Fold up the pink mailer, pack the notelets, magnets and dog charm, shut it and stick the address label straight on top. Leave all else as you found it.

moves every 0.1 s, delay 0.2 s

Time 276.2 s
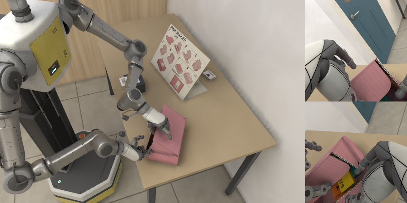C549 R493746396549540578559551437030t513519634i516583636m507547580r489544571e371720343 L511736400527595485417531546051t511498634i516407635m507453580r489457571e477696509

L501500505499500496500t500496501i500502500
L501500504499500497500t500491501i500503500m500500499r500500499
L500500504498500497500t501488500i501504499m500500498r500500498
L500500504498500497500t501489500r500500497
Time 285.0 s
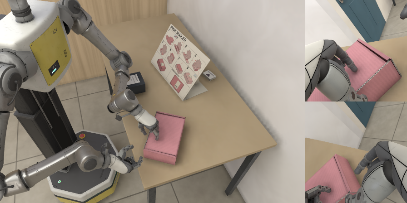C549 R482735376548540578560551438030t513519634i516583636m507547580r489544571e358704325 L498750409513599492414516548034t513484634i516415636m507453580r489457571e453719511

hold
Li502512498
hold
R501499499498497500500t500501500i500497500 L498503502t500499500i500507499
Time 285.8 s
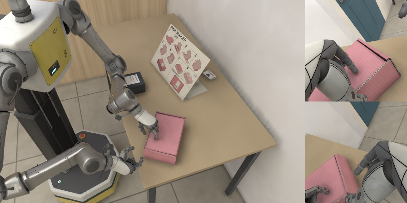C549 R484735374537546581567547443025t514521634i516578636m507547580r489544571e365695317 L497748409512599493414514549027t514480634i516421635m507453580r489457571e448722509

R516495475485474502500i500494500 L502481522506523505500t500498500
R516495475484474502500t501504500i500494500 L503486532509533507500t500499500
R516494476484474502500t501504500i500494500 L503488536510538508500t501485497i501513497m500500498r500500499e545456546
R515494477485473502500i500494500 L503489536511539507500t500499500i500501500m499500500r500500501
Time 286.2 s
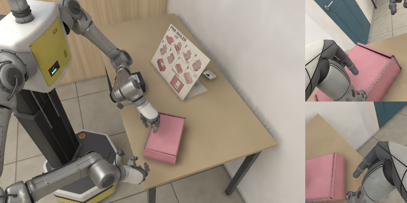C549 R489736364509561579583540460018t514525634i517572636m507547580r489544571e380674305 L498741415507600498428506569021t514476634i517424635m507453580r489457571e455717515

R514495478485473502500t500504500i500494500 L502488535512540505500t500493499i500506499m499500500r500499500
R514496479485473502500t501504501i501494500 L501489535512540503500t499506502i499494502m500500501r500500501
R513497480485474501500t501504500i501494499 L500489535512539502500
R512497482487475497500t501505500i501494500 L500489536513539500500t499504501
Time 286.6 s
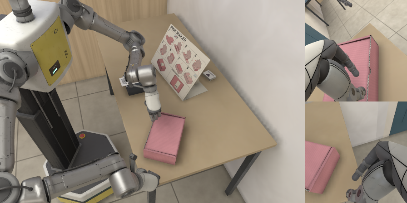C549 R495735353479576561592536487010t515529634i517564636m507547580r489544571e398658304 L499736431503599514479487597011t515469633i517430634m506453580r489456571e473697533

R509497484492478489500t501506500i500495500 L500490536513539497500i500499500
R505499486498481482500i501495500 L499490536512539496500
R502500487502483477500t501505500 L498490537511539494500
R502500487504483475500t501505500 L498490537510540493500
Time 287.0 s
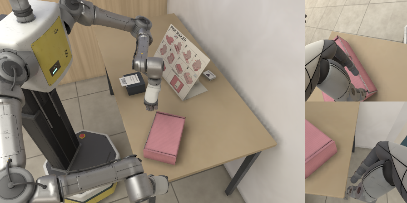C549 R500734343472588539596522519000t516536634i518557636m507547580r489544571e406658306 L500732449521594527540466585018t515473635i516425635m507453580r489457572e484675541

R503500487504483475500t501505500i500499500 L499491538509539491500
R504501487504484476500t501505500 L500492539507539490500
R504502488504484476500t501505500 L500493540506539489500
R503501489504484476500t501508497i501492497 L500493538505537489500
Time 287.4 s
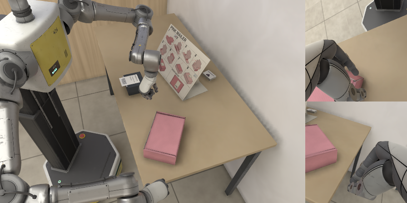C549 R502735338493592539591490540000t517541635i518555636m507547580r489544571e401664306 L501728462545587520571452551018t515473634i517425635m507453580r489457572e485666546

R502501490503486480500t501506498i501495498m500500496r500500497 L500493532503531490500
R501501493502490486500t501503499i500499500 L499495524502522493500
R501500497501495493500t501505499i499500500m500500498 L499498513502511497500
R500500500t501504499i500501500
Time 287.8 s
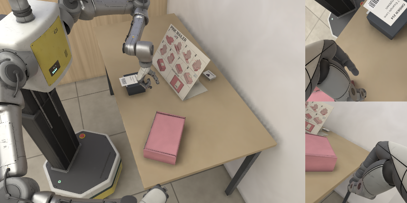C549 R505735333513588545572461557000t517541635i519553635m507547578r489544570e400677310 L502725476563578496578438509018t515473634i517425635m507453580r489457572e481658560

Rt501505499i500499500m500500501r500500501
Rt501504499
Rm500500501
Rt501505498i501496498m500500499r500500499 B499499501
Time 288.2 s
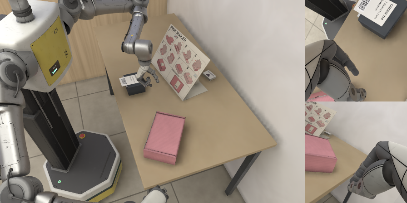C549 R505736332515588546569458558000t517542635i518555636m507547577r489544569e401679312 L502725477563577494577437503018t515473634i517425635m507453580r489457572e479656562

Rm500500498r500501497 B496496510
Rm500500497 B489490524
Ri501496499 B482482539
Rm500500498r500500499 B477476552
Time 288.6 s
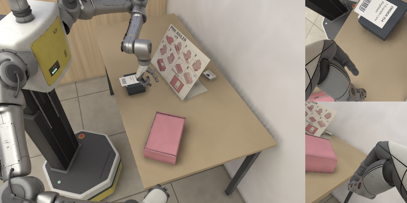C549 R507736335514588546568458560000t517543634i518556635m507547576r489544567e401679312 L500725479563577495577437505018t515473634i517425635m507453580r489457572e477656563

Rr500500499 B473471562
L499499499 B470469568
B470468569
B471470566
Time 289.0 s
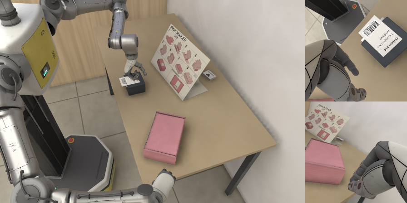C549 R512735351506588548557458570000t517543634i519556636m507547574r489544566e411679311 L481724492563577506575437518018t515473634i517425635m507453580r489457572e449656571

B474473560
B478478550
Ri500496499 B484484536
B491491520
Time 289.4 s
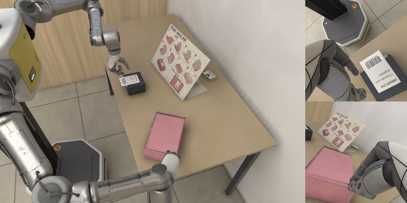C549 R515736370497588548543458580000t517543634i519556636m507547574r489545566e425679312 L458724503561577518570437532018t515473634i517425635m507453580r489457572e410656574

Rt501503499
hold
Ri501497499
hold
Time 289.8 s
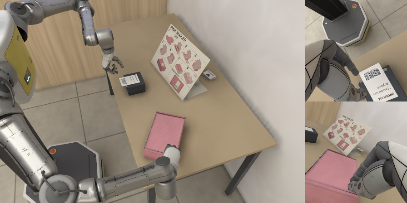C549 R516736375494588548539458582000t517543634i518555636m507547574r489545566e430679313 L452725505560577521569437535018t515473634i517425635m507453580r489457572e396656573

hold
Rt501503499i500500499
Rm500500501r500500501
Rm500500502r500500502
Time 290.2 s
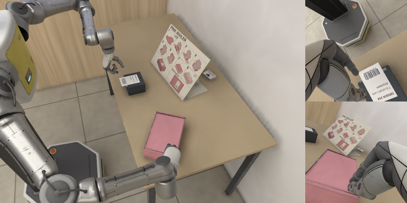C549 R516736376494588548539458582000t517542634i519554635m507547574r489545566e430679313 L452724506560577521569437535018t515473634i517425635m507453580r489457572e396656573

hold
Ri500501500
hold
Rt501504498
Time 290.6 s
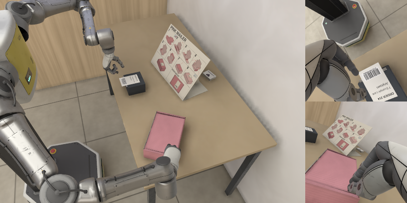C549 R516736376494588548539458582000t517541634i519553635m507547576r489545567e430679313 L452725506560577521569437535018t515473634i517425635m507453580r489457572e396656573

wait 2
Rm500500499r500500499
Ri500501500 L499503501
Rm500500499r500500498 L498511502
Rm500500499 L498520503
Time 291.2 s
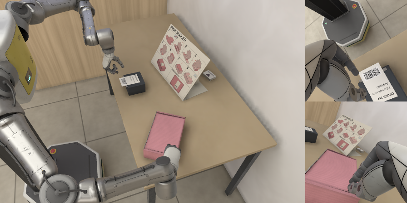C549 R516736376494588548539458582000t517540634i519553635m507547575r489545567e430679313 L452725506560577521569437535018t515473634i517425635m507453580r489457572e396656573

L498528505
L498531505
L499529504500501499500
L499526503
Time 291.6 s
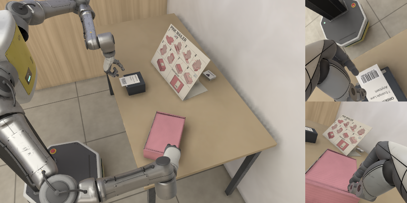C549 R516736376494588548539458582000t517540634i519553635m507547574r489545566e430679313 L452733507560577521569437535018t515473634i517425635m507453580r489457572e395661573

L499521502500500499500
L500516501
Ri500502500 L500514501
Rt501504499i500502500 L501511501
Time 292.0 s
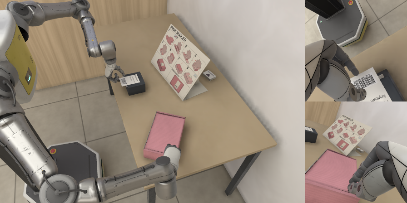C549 R516736376494588548539458582000t517540634i519553635m507547574r489545565e430679313 L453745508561577521569436535018t515473634i517425635m507453580r489457572e393668572

Ri500502500 L502509501
Ri500502500 L504506502
Ri500502500 L505503503
Ri500502500 L506500503
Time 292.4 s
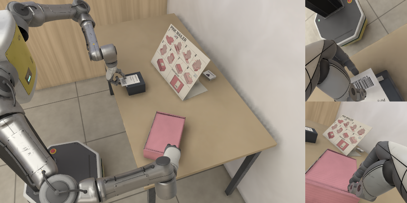C549 R516736376494588548539458582000t517540634i519553635m507547574r489545565e430679313 L453750508561577521568436535018t515473634i516425635m507453580r489457572e393671571

Ri500502500 L505499503
Rt501503498i500502500 L503499502
Ri500502500
Ri500502500 L500499501
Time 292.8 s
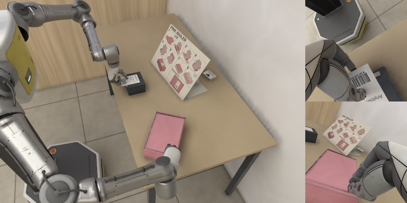C549 R516736376494588548539458582000t517540634i519553635m507547574r489545565e430679313 L456751509561577521569436535018t515473634i516425635m507453580r489457572e394671570

hold
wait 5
L498499501t501496500i500502500
Rt501504499 L497499500t501494500i500505500
Lt501494500
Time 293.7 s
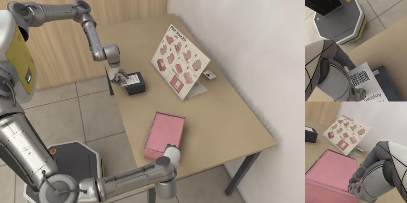C549 R516736376494588548539458582000t517540633i520553635m507547574r489545565e430679313 L457751510561577521568436535018t515473634i516425635m507453580r489457572e394671570

L498498500t501495500i500505500
L497498500t501495500i500505500
L497498500t501495500i500505500
Lt501495500i501505500
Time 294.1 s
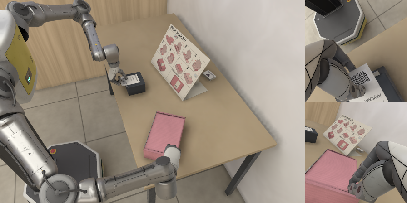C549 R516736376494588548539458582000t517540633i520553635m507547574r489545565e430679313 L456751510561577521568436535008t516466634i517431636m507453580r489457572e394671570

L498499500t501495500i501505500
L497498499t501496500i501505500
Lt501495500i500505500
L497499500t501495500i500505500
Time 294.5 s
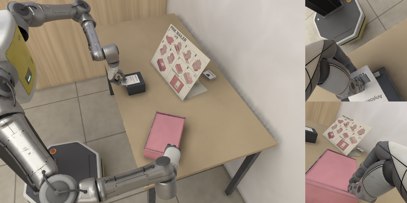C549 R516736376494588548539458582000t517540633i520553635m507547574r489545565e430679313 L456750509561577521568436535000t517460635i518437636m507453580r489457572e394670570

L497499500t500500499i500506500
L497499500t501495498i501504498
L497499500t501489496i501507497m500500498r500500497
Lt502483494i502509496m500500496
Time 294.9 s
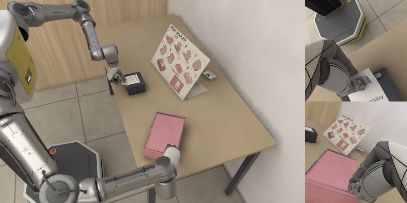C549 R516736376494588548539458582000t517540633i520553635m507547574r489545565e430679313 L455750509561576521568436535000t517460635i518442636m507453580r489457572e393670570

Lt502484495r500500497
Lt501485495m500500497r500500497
Lt501486495m500500497r500500497
L498499500t501487495m500500497r500500497
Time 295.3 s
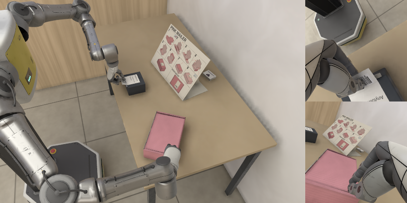C549 R516736376494588548539458582000t517540633i520553635m507547574r489545565e430679313 L455750509561576521568436535000t517457634i519444635m507453576r489457568e393670571

L499496501t502486495m500500497r500499497
L500493501t502486495m500500497r500499497
L501489501t501487495m500500497r500499497
L503485502t501488496i501509496m500500497r500499497
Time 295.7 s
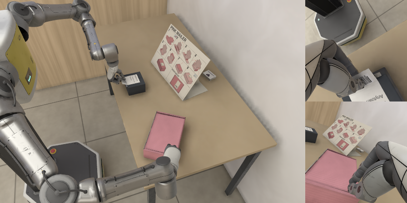C549 R516736376494588548539458582000t517540633i520553635m507547574r489545565e430679313 L455749509561576521568436535000t517456634i519444635m507453573r489456564e393670571

L505483503
L506482503t501488496m500499498r500499499
L507480503
Ri500503500 L508479503
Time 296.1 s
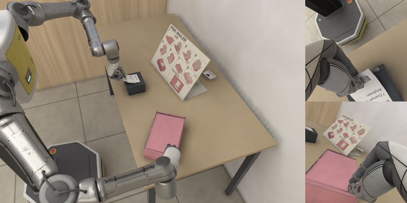C549 R516736376494588548539458582000t517540633i520553635m507547574r489545565e430679313 L457741510561577521568436535000t518455634i518443635m507452569r489455561e395665572

Ri500503500 L508476503
Ri500503500 L508475504
Ri500503500 L510473504
Ri500503500 L509474504
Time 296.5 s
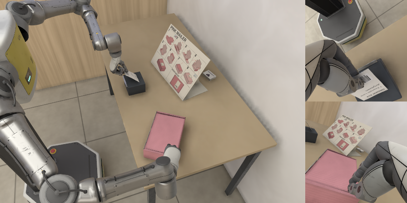C549 R516736376494588548539458582000t517540633i520553635m507547574r489545565e430679313 L461733511561577521568436535000t518455634i518443635m507452568r489454561e396660572

Ri500503500 L508478503t501489496m500500499r500499499
Ri500503500 L506482503
Ri500503500 L503490502
Ri500503500 Lt501489496
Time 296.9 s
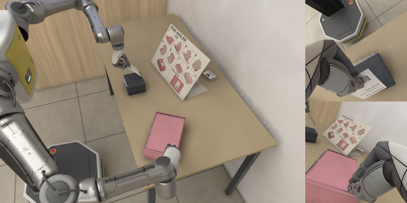C549 R516736376494588548539458582000t517540633i520553635m507547574r489545565e430679313 L465723512561577521568436535000t518455634i518443635m507451568r489454560e398653573

Ri500503500 L499499501t501489496
Ri500503500 Lt501489496
L500499499t501489496
L505500488500502499500t501489496
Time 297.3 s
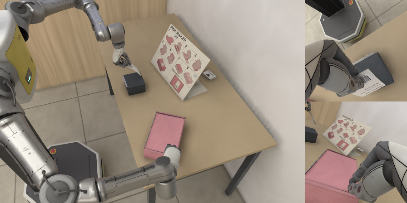C549 R516736376494588548539458582000t517540633i520553635m507547574r489545565e430679313 L466721513561577521568436535000t518455634i518443635m507451568r489453560e399652573

L511501475500505499500t501489496
L518501463500507499500t501489496
L522501456500508498500t501489496
L523501453500508497500t501489496
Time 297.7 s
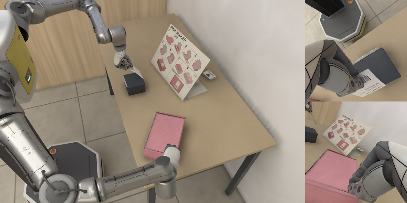C549 R516736376494588548539458582000t517540633i520553635m507547574r489545565e430679313 L470722505562576518570435532000t518455634i518443635m507451568r489453560e403653570

L522501453500508497500t501489496
L522500454500509498500t501489496
L522501454499509498500t501489496
L522501454499509497500t501489496
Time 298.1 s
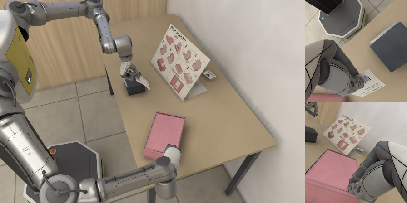C549 R516736376494588548539458582000t517540633i520553635m507547574r489545565e430679313 L480722484566574510571433523000t518455634i518443635m507451568r489453560e417658555

L522501454500509497500t501489496
L522501454500509498500t501489496
L523500454499508497500t501489496
L523500454499508497500t501489496
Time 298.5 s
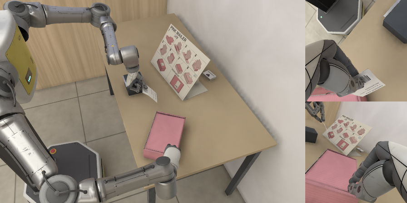C549 R516736376494588548539458582000t517540633i520553635m507547574r489545565e430679313 L491723463569572501571431513000t518455634i518443635m507451568r489453560e429659538

L523500455499509497500t501489496
L522501455500509498500t501489496
L522501454500509497500t501489496
L523501454499509497500t501489496
